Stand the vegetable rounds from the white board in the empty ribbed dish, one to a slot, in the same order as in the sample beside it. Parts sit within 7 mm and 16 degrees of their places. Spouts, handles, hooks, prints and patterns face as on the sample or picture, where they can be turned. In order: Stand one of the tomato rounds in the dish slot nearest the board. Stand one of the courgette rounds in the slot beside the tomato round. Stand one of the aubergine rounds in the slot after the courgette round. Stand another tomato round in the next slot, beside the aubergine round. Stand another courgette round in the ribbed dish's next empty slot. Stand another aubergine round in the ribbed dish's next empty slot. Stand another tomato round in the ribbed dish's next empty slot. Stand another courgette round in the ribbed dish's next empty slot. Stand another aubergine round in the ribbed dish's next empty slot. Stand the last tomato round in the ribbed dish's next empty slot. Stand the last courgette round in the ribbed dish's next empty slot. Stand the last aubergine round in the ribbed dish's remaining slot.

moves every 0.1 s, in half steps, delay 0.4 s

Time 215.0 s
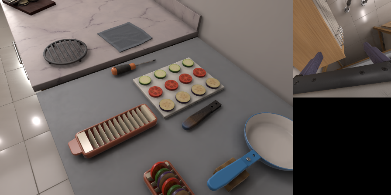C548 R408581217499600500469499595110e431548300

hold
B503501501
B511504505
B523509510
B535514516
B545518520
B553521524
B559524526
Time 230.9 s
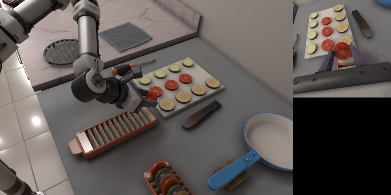C548 R507631363568560542553500415045e449564421

R486524491500500500511
R491514496
R496508498
hold
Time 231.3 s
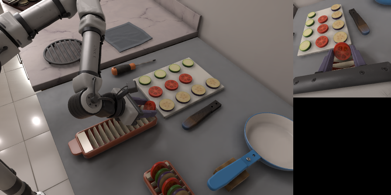C548 R505638360570557543553500415045e455568417

hold
hold
R494490495498500504500
R486480491494500508500e489482504
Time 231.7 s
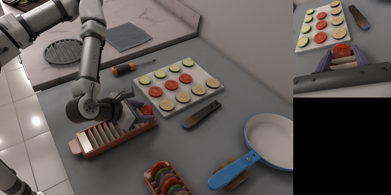C548 R504640359570557543553500415056e456570417

R483464489489500519500e474472516
R486450493485500526500e461474530
R498452508484500528500e451484541
R514464527482500527500e445492545
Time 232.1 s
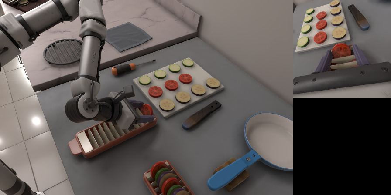C548 R503638359569559543553500415056e456570417

R533484556483500525500
R550500580487500523500
R559510593487500523500
R561510594487500523500
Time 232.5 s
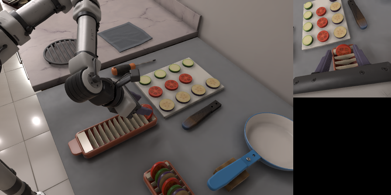C548 R501629359557574536553500415056e449565422

R561510594485500522500
R561510594487500523500
R561512594487500523500
R561512594488500521500
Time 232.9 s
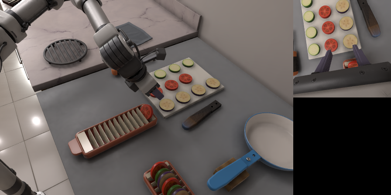C548 R512629375543586527553500415056e437567432

R559510593486500520500
R559510593487500523500
R561510594487500523500
R560510591488500521500
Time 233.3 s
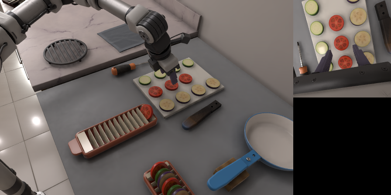C548 R524632394528594518553500415056e433572435

R557510585489500519500
R550508575489500517500
R538508559493500514500
R526504539496500509500
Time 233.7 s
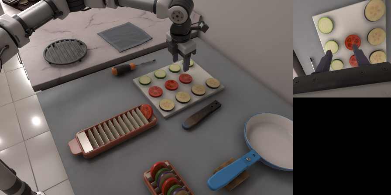C548 R539634416511599507553500415056e444578430

R515502520
R505500507501500503500
hold
hold
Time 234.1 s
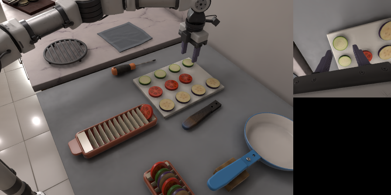C548 R547636429501600500553499415056e457581418

R500518500501500498500
R502536501
R502546501
R501538498
